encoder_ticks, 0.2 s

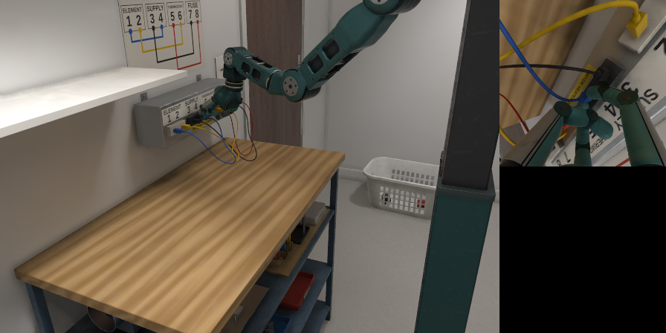R joints 20 41 68 3 -101 -18, 681 -179 207, 75 -1 -66, 66 -2 75, 23, tips 0 30 106, 13 8 149, -13 8 149. Torso joints 815. Base. Camera -57 1010 603, 40 -83 -39, -90 -43 -4
2280,2511,2819,2083,904,1841,23,0,30,106,13,8,149,-13,8,149,815,0,0,2048

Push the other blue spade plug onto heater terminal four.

2279,2513,2813,2086,913,1842,35,0,29,106,21,13,147,-21,13,147,815,0,0,2048
